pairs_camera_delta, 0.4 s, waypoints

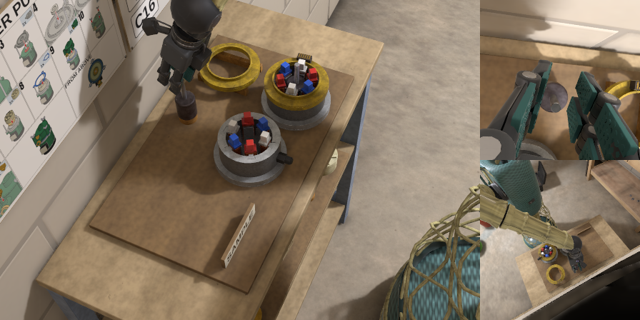R -127 -168 1302, -23 38 90, 58 -69 44, 30. Camera 1105, -5 -57 -82

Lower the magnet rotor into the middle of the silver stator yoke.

position x=+0 y=+2 z=+1 rotation rx=-0.4 ry=-0.4 rz=-0.5
